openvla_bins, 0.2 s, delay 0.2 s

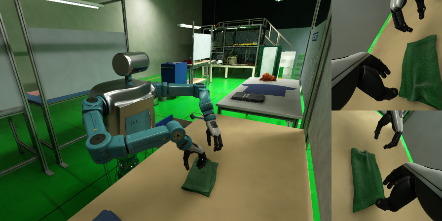R 124 250 801, -2 94 33, 94 -9 33, 39, tips 15 20 124, 21 74 125, 4 74 125. L 251 191 954, 3 94 34, -35 -31 88, 40, tips 15 -19 124, 21 -74 125, 4 -74 125. Base. Camera 1435, -3 -94 -34

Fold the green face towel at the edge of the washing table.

123 130 134 127 105 120 105 128 128 128 128 128 128 128 128 128 128 134 123 128 149 137 106 128 128 128 128 128 128 128 128 128 128 128 128
